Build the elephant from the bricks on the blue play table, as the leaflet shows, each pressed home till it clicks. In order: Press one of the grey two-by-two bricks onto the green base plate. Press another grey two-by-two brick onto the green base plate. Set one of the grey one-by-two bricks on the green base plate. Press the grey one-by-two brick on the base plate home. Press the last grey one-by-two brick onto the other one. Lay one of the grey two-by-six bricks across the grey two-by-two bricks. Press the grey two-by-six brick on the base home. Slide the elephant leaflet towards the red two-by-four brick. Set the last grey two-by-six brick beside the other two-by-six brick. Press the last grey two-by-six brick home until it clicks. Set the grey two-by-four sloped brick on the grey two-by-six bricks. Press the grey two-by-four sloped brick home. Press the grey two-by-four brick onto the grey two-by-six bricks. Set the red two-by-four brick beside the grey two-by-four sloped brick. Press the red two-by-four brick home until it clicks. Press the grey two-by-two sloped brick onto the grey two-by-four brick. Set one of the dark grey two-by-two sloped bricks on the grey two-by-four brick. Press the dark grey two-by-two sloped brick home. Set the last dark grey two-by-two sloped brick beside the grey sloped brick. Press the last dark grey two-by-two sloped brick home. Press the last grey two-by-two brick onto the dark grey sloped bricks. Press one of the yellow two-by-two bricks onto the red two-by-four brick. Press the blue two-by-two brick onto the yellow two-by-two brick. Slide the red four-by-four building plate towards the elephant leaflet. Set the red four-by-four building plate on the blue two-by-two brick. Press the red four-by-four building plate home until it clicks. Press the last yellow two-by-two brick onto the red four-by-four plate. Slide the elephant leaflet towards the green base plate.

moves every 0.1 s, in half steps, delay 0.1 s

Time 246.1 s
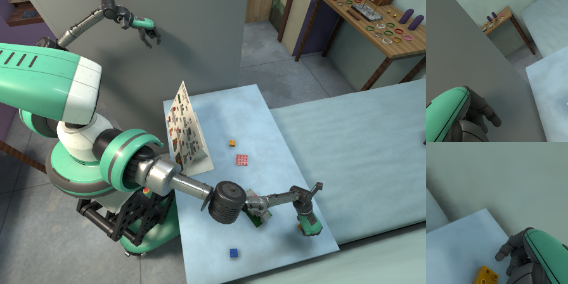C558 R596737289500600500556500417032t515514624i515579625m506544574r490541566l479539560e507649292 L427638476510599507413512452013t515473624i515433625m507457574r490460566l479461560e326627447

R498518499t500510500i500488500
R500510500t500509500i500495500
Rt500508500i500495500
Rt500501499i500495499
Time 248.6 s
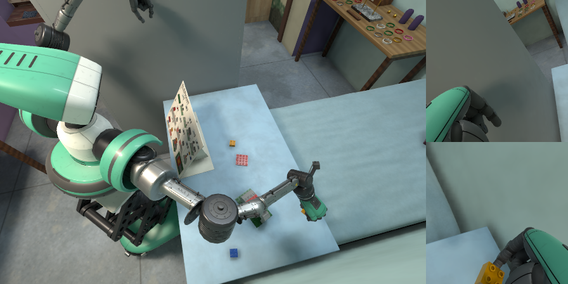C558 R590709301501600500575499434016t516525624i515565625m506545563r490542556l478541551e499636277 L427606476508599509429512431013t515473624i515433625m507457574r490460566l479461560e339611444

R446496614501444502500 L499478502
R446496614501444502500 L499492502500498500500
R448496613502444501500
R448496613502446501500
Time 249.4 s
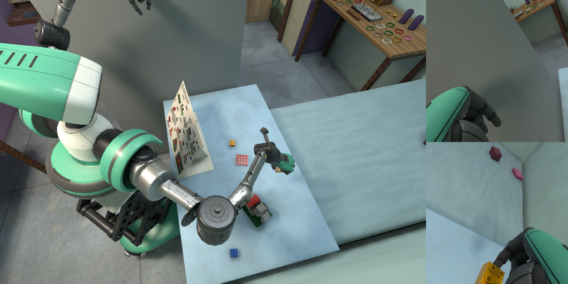C558 R570707345501600500600499502016t516525624i515565625m506545563r490542556l478541551e499635277 L427600476507599510432512428013t515473624i515433625m507457574r490460566l479461560e342608443

R448496613500446500500
R448496613500446500500
R448494614502446501500
R448494613502444501500
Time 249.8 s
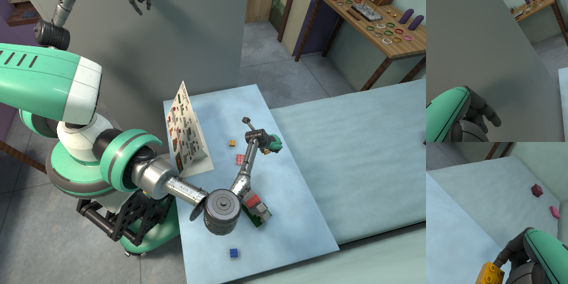C558 R558706371501600500589499545015t515525624i515565625m506545563r490543556l478541551e503639283 L427600476507599510432512428013t515473624i515433625m507457574r490460566l479461560e342608443

R446494612502444501500
R446494612502444501500
R446494612502446501500e523528572
R449494609502446501500
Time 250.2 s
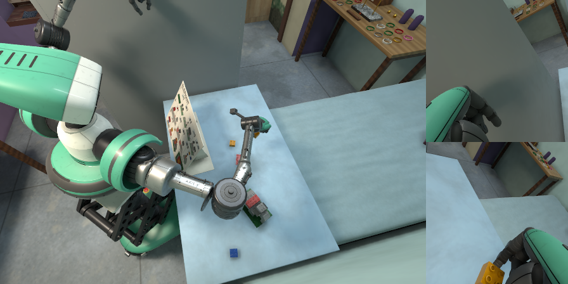C558 R548705395500600501565499576015t515525624i515565625m506545563r490543556l478541551e509646294 L427600476507599510432512428013t515473624i515433625m507457574r490460566l479461560e342608443

R453494600500450500500
R458496588500456500500
R464496575502464501500
R471496563502470501500
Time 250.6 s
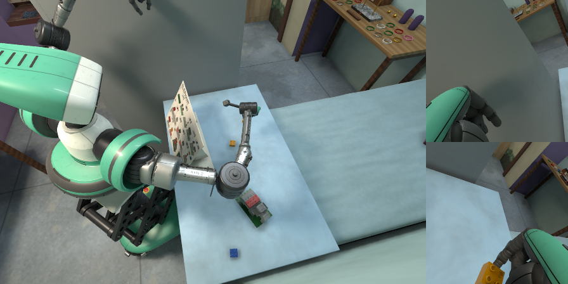C558 R538704415500600500534500594015t515525624i515565625m506545563r490543556l478541551e512651310 L427600476507599510432512428013t515473624i515433625m507457574r490460566l479461560e342608443

R482498537502482499500
hold
hold
hold
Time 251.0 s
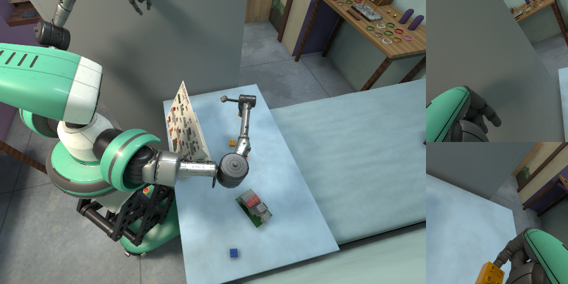C558 R534704424500600501520499598015t515525624i515565625m506545563r490543556l478541551e512653318 L427600477507599510432512428013t515473624i515433625m507457574r490460566l479461560e342608443

hold
hold
B500501497
B500503490
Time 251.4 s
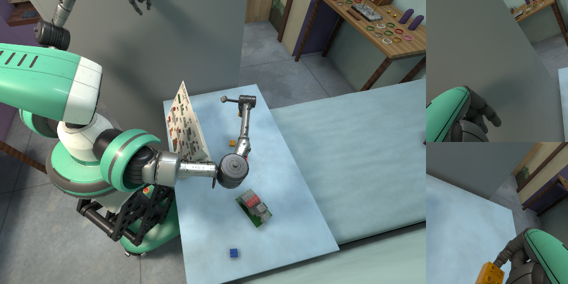C558 R534704424500600502521498598015t515525624i515565625m506545563r490543556l478541551e512653317 L427600476507599510432512428013t515473624i515433625m507457574r490460566l479461560e342608443

B501505478
B502508466
B503511454
B504513444
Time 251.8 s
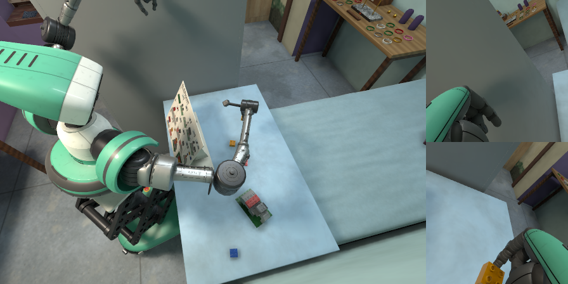C558 R537703417500600502526498597015t515525624i515565625m506545563r490543556l478541551e510653312 L433600475508599509428512432013t515473624i515433625m507457574r490460566l479461560e346608446

B505515435
B505517428
B505518423
B505519419
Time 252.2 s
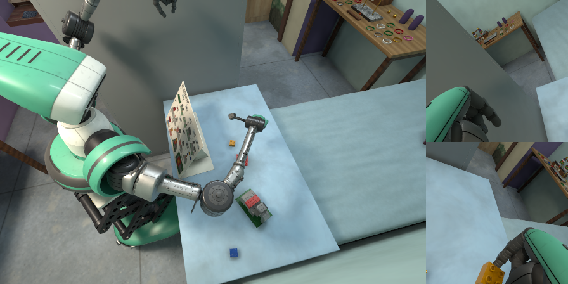C558 R546704390500600502545498589015t515525624i515565625m506545563r490543556l478541551e499653295 L456600468509599507416512448013t515473624i515433625m507457574r490460566l479461560e362608457

B506519417
B506519417
B506519420
B505518424
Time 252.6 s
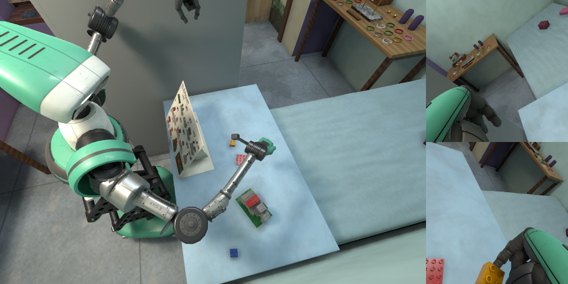C558 R549704357501600502565498576015t515525624i515565625m506545563r490543556l478541551e481653276 L479600454511599505406512469013t515473624i515433625m507457574r490460566l479461560e385608465

B505517429
L497498499 B504515437
B504513446
B503510456
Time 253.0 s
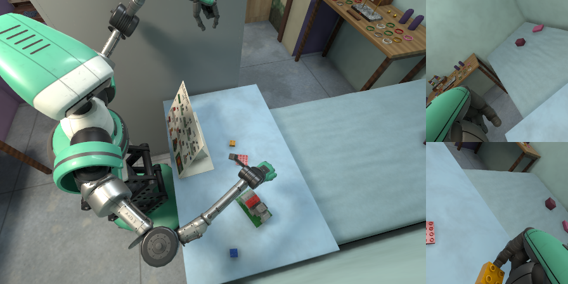C558 R545704331501600502578498562015t515525624i515565625m506545563r490543556l478541551e462653264 L496600439511599503401512488013t515473624i515433625m507457574r490460566l479461560e407608468

B502508466
Rt500522494 B501505479
B501502491
hold
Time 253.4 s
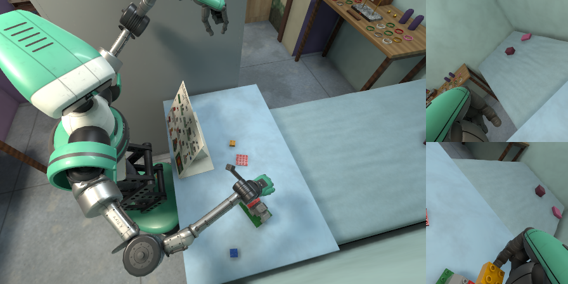C558 R542704319501600501583498555015t515525624i515565625m506545563r490543556l478541551e451653259 L502600432512599502401512496013t515473624i515433625m507457574r490460566l479461560e417608468

hold
R499516494
R496534486500502500500
R495554480500504500500t503522493
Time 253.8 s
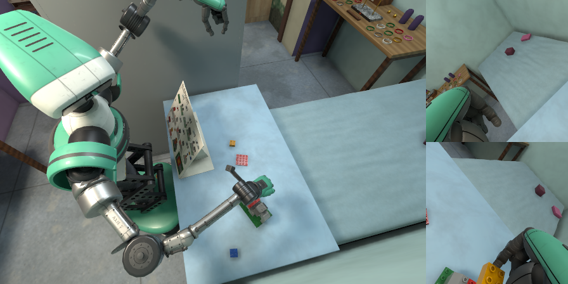C558 R542704319501600501583498555016t513525624i515565625m506545563r490543556l478541551e451653259 L502600432512599502401512496013t515473624i515433625m507457574r490460566l479461560e418608468

R494560478500504500500
R495554484
R497540490
R499520498
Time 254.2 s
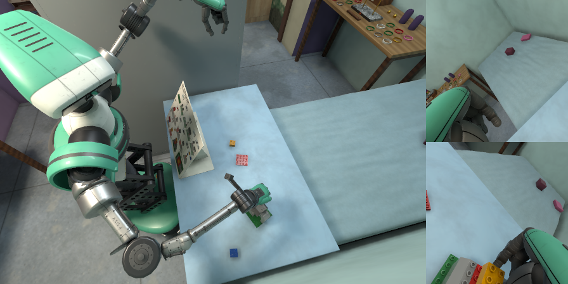C558 R541717315501600502585498553015t514525624i515565625m506545563r490543556l478541551e449656258 L502600432512599502401512496013t515473624i515433625m507457574r490460566l479461560e418608468

hold
R500498500
hold
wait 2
R500506500t504522494
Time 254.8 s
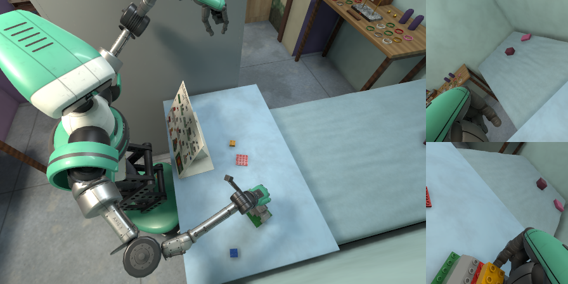C558 R541718315501600501585498553015t514525624i515565625m506545563r490543556l478541551e449657258 L502600432512599502401512496013t515473624i515433625m507457574r490460566l479461560e418608468

R500514500
R499518498501500502500
R501518497
R502514499
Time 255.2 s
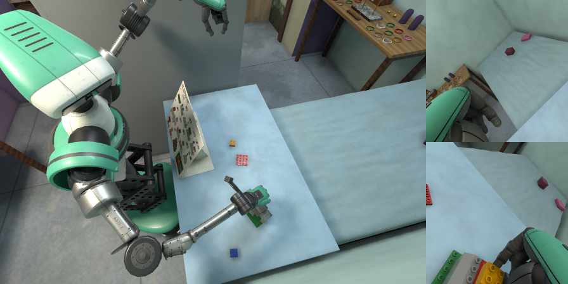C558 R541721315500600502585499553016t515525624i515565625m506545563r490543556l478541551e449658258 L502600432512599502401512496013t515473624i515433625m507457574r490460566l479461560e418608468

R500508500
R500504500
R500504500
R500504500
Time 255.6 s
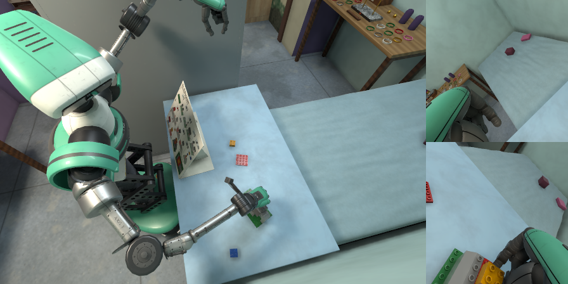C558 R541723315500600502585499553016t515525624i515565625m506545563r490543556l478541551e450658259 L502600432512599502401512496013t515473624i515433625m507457574r490460566l479461560e418608468

R499506498
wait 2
R500500500
R500496500
R500496500502496499500
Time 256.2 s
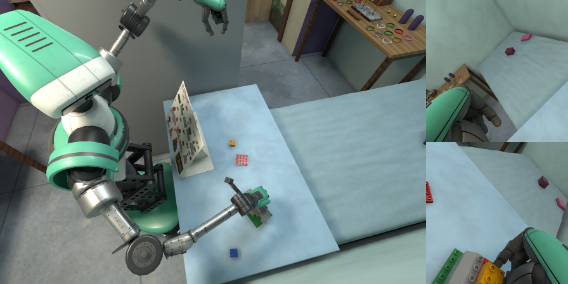C558 R541723315500600502585499553015t515525624i515565625m506545563r490543556l478541551e450659259 L502600432512599502401512496013t515473624i515433625m507457574r490460566l479461560e418608468

R501498497502494499500
R501502497502494499500
R499504498
R498504501
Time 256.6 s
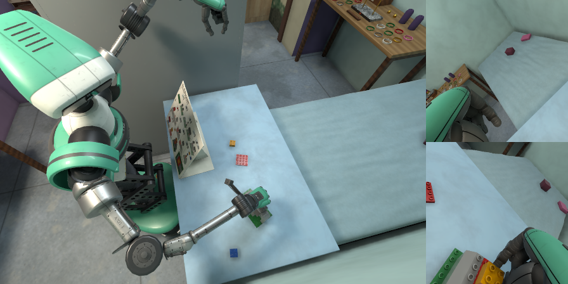C558 R541723314501600503583498556016t515525624i515565625m506545563r490543556l478541551e450659259 L502600432512599502401512496013t515473624i515433625m507457574r490460566l479461560e418608468

R498506501
hold
hold
R500498500
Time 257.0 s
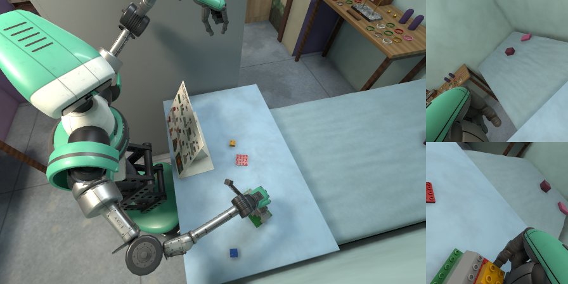C558 R541723314501600503583497556015t515525624i515565625m506545563r490543556l478541551e449659259 L502600432512599502401512496013t515473624i515433625m507457574r490460566l479461560e418608468

R500492500
R500492500
R500494500
hold
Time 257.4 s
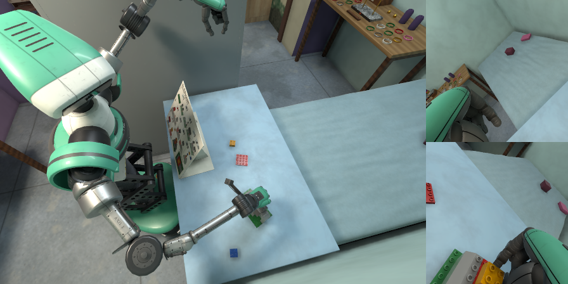C558 R541722314501600503583498556016t515525624i515565625m506545563r490543556l478541551e449659259 L502600432512599502401512496013t515473624i515433625m507457574r490460566l479461560e418608468

hold
R498500501498500501500
R498500501496500500500
R498502501
R498502501
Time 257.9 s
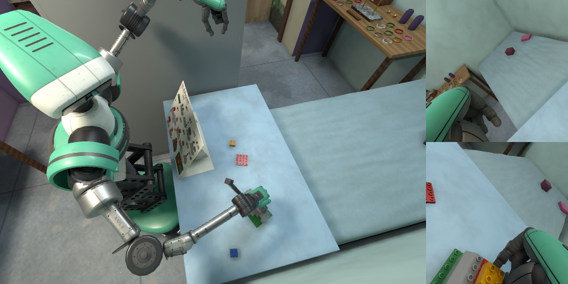C558 R541722314500600502583499556016t515525624i515565625m506545563r490543556l478541551e450658259 L502600432512599502401512496013t515473624i515433625m507457574r490460566l479461560e418608468

R500504500
R500504500
R500506500
hold
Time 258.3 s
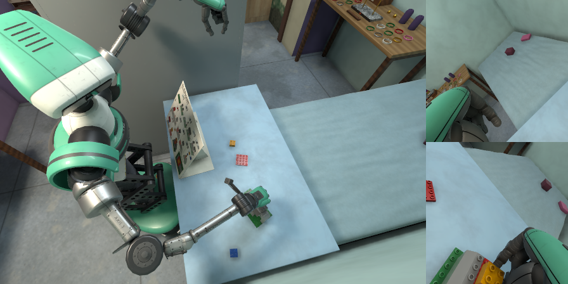C558 R541723315501600501583499556016t515525624i515565625m506545563r490543556l478541551e450659259 L502600432512599502401512496013t515473624i515433625m507457574r490460566l479461560e418608468

R500504500
hold
hold
R500510500t501522494
R500516500498502501500
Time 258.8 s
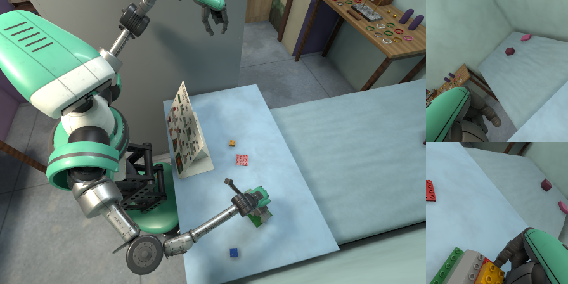C558 R541723314501600501583499556016t515525624i515565625m506545563r490543556l478541551e450659259 L502600432512599502401512496013t515473624i515433625m507457574r490460566l479461560e418608468

R500518500
R500522500
hold
hold
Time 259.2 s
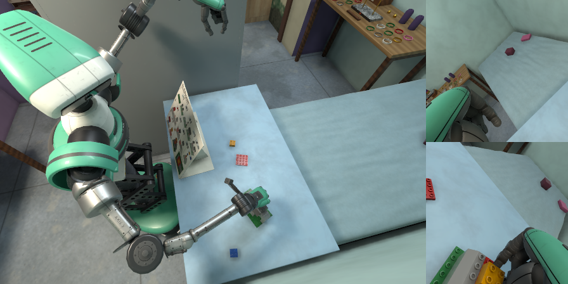C558 R541725315501600500583499556016t515524624i515565625m506545563r490543556l478541551e450659260 L502600432512599502401512496013t515473624i515433625m507457574r490460566l479461560e418608468

R500510500t501517496i502484496
R500504500500502500500t500506499i501495499
R500502500t500499500i500501500
R500502500t500499500
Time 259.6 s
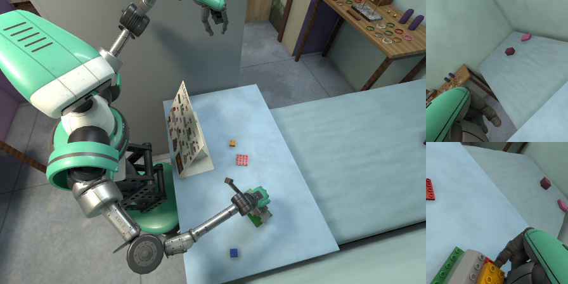C558 R541724315501600500583499555016t515524624i515565625m506545563r490543556l478541551e450659260 L502600432512599502401512496013t515473624i515433625m507457574r490460566l479461560e418608468

Rt500498500i500502500
R500496500t500498500i500502500
R500476500t500495500i500507500m500500502r500499501l500499501
R499454498500502500500t500490500i500512500m500499506r500499502l500499504e497478490
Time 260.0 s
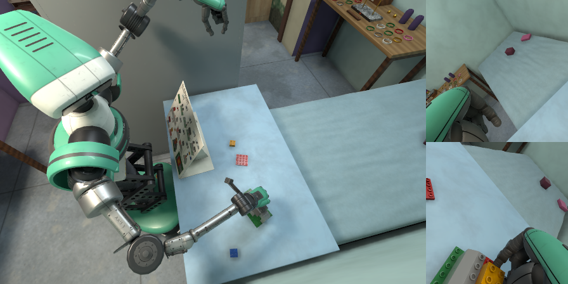C558 R541724315501600500584499555021t515521624i515568625m506545563r490543556l478541551e450659260 L502600432512599502401512496013t515473624i515433625m507457574r490460566l479461560e418608468

R496436489500512500500t500489500i500515500m500500506r500498506l500499503
R490428475500526500500m500500506r500499504l501499506
R480440458500546500500m500500505r500497504
R474456443500562500500m500499505r500498503l501499504
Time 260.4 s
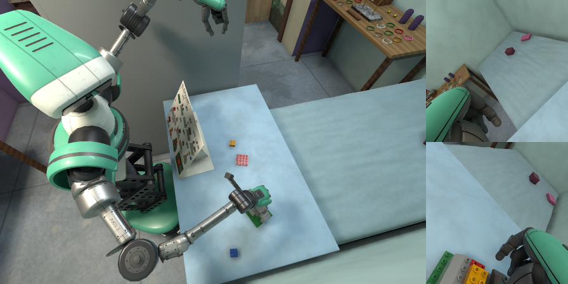C558 R540711311501600500590499544039t514510624i515583625m506544570r490541561l478540556e448654256 L502600432512599502401512496013t515473624i515433625m507457574r490460566l479461560e418608468

R469472435501570502500r500499503l500500502
R470480432501572502500
R470492432499572503500l500500501
R468502433498572501500r500501502
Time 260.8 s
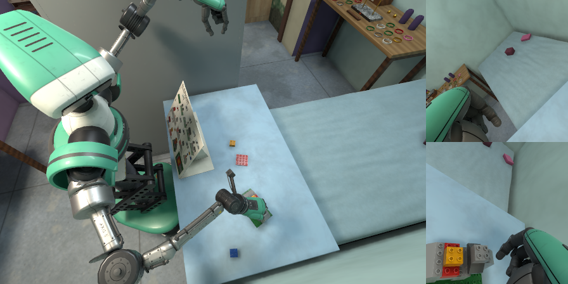C558 R534706298501600501600499497040t515509624i515584625m506543574r490539564l478539559e440650250 L502600432512599502401512496013t515473624i515433625m507457574r490460566l479461560e418608468

R468516433498572501500
R469526435499572503500
R471538438499572503500
R473546442499572503500
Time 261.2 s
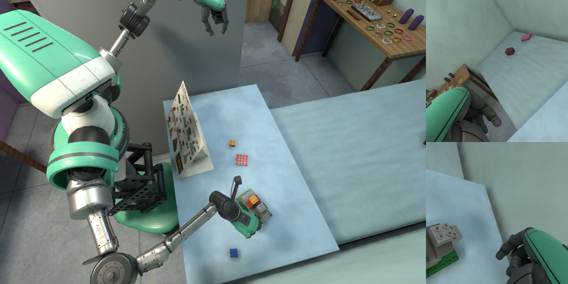C558 R527709285501600500586499448040t515509624i515584625m506543574r490540566l479539560e437649248 L502600432512599502401512496013t515473624i515433625m507457574r490460566l479461560e418608468

R473552446499572503500
R475554450498572501500e520516514
R476556451498572501500
R477554453500570500500
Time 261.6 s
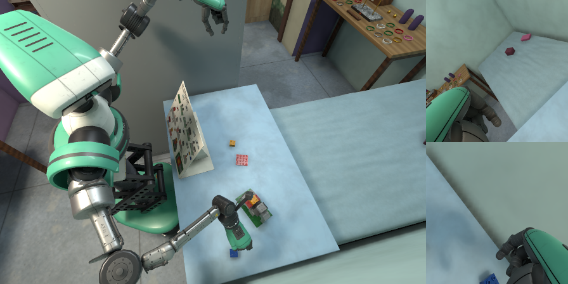C558 R522720274500600500549500413040t515509624i515584625m506543574r490540566l479539560e439652249 L502600432512599502401512496013t515473624i515433625m507457574r490460566l479461560e418608468

R478550457501562502500
R483542463500552500500
R489538476498536501500
R493532488498520501500
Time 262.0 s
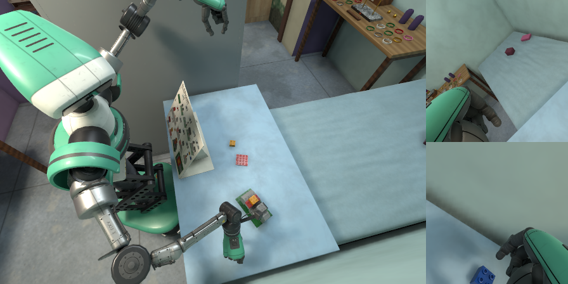C558 R518729265500600500510500400040t515509624i515584625m506543574r490540566l479539560e442656252 L502600432512599502401512496013t515473624i515433625m507457574r490460566l479461560e418608468

R496518493500508500500
hold
R500498500500500500500
hold
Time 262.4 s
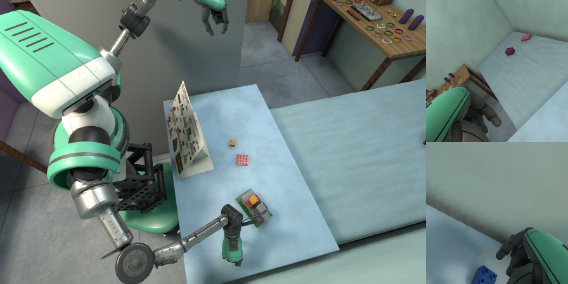C558 R517733264500600500504500400040t515509624i515584625m506543574r490540566l479539560e443658254 L502600432512599502401512496013t515473624i515433625m507457574r490460566l479461560e418608468

R500500500
hold
hold
hold
R499500498
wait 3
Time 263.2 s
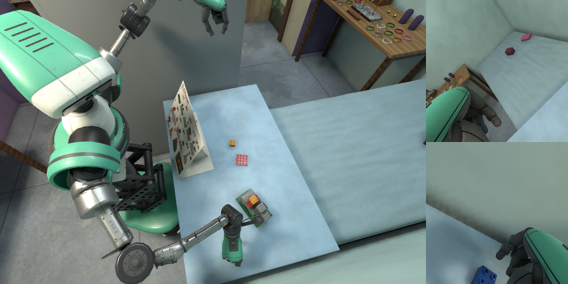C558 R517733264500600500504500400040t515509624i515584625m506543574r490540566l479539560e444658254 L502600432512599502401512496013t515473624i515433625m507457574r490460566l479461560e418608468

R496514498500502500500t500506500i500494500
R493528495500504500500t500511500i500488500
R493534495t500512500i500488500
R496528498t500510500i500488500
R500518500t500509500i500490500
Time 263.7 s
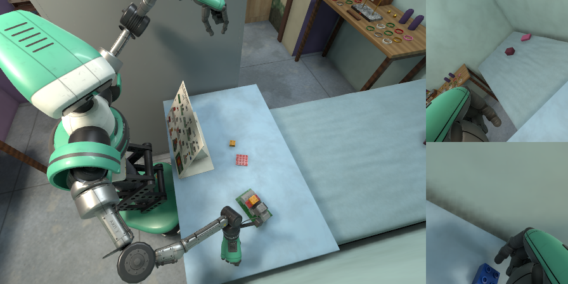C558 R516738263500600500502500400026t515518624i515574625m506543574r490540566l479539560e444660254 L502600432512599502401512496013t515473624i515433625m507457574r490460566l479461560e418608468

R500510500t500509500i500496500
Rt501499500i500498500
Rt501505498i501492498m500500499r500500499l500500499
Rt502513496i503483495m500500497r500500497l501500497
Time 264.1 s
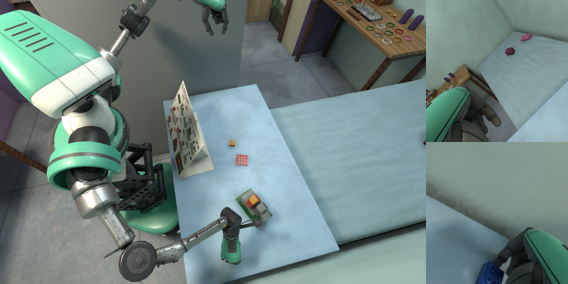C558 R516740263500600500502500400017t514524625i515568626m506543574r490540566l479539560e444661255 L502600432512599502401512496013t515473624i515433625m507457574r490460566l479461560e418608468

R500502500t502522494i504478493
Ri503480493m500500497r500500497
Rt502522494i503479493m500500497r500500497l501500497
Ri502479493m500500497
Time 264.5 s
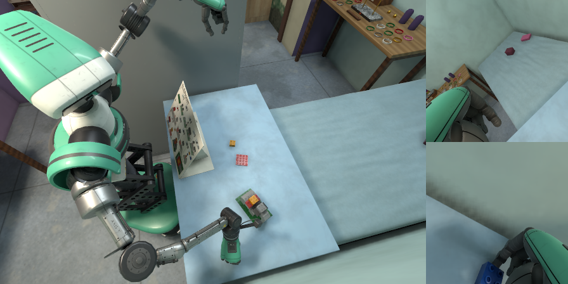C558 R516740263500600500502500400015t515524624i517565625m506543571r490540563l479539557e444661255 L502600432512599502401512496013t515473624i515433625m507457574r490460566l479461560e418608468

Rm500500497r500500497
Rm500500497r500500497l500500498
hold
Rm500500497r500501498l500500498
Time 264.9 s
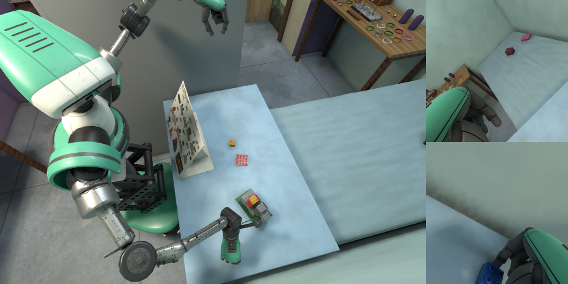C558 R516740263500600500502500400015t515524624i516565625m507544567r491540560l479539554e444661255 L502600432512599502401512496013t515473624i515433625m507457574r490460566l479461560e418608468

hold
R500498500
R500478500m500501498r499501499l500501499
R501456502500498500500
R505438513500482500500
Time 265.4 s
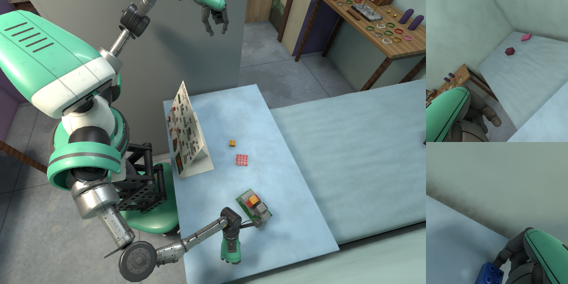C558 R516739263500600500502500400015t515524624i516565625m507544564r490541558l479539552e444660255 L502600432512599502401512496013t515473624i515433625m507457574r490460566l479461560e418608468

R512432525500462500500r500501499l500501499
R517432537500444500500
R521438544500434500500
R523440547500430500500
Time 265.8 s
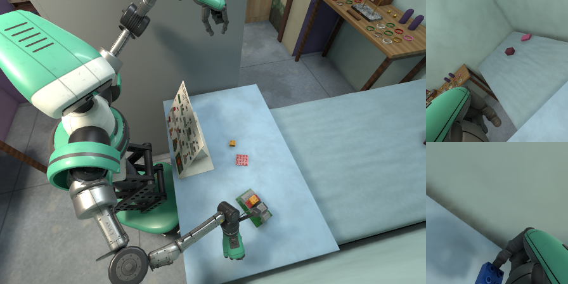C558 R518728266500600500520500402016t515524624i516565625m507545563r490542557l478541551e441655251 L502600432512599502401512496013t515473624i515433625m507457574r490460566l479461560e418608468

R524442549502430499500
R526444552502430499500
R527448554502430499500
R526454557500430500500e494480494
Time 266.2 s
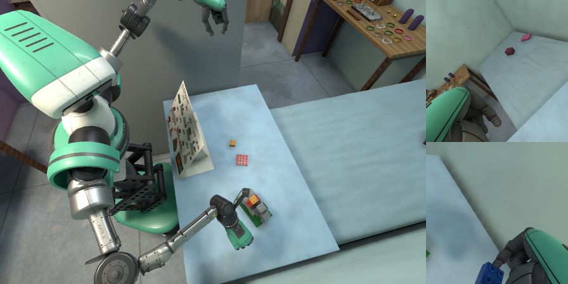C558 R523714278500600500569500427016t515524624i516565625m507545563r490542556l478541551e437650248 L502600432512599502401512496013t515473624i515433625m507457574r490460566l479461560e418608468

R528460560500428500500
R531470565500428500500
R532482567503430501500
R533494569503430501500
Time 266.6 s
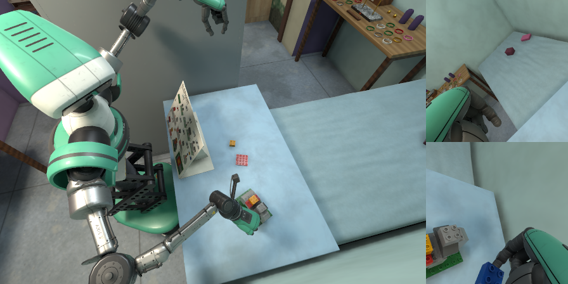C558 R529706290500600499595500470016t515524624i516565625m507545563r490542556l478541551e437648248 L502600432512599502401512496013t515473624i515433625m507457574r490460566l479461560e418608468

R533504569502430499500
R531514570502430499500
R531522565502432499500
R527526558500438500500
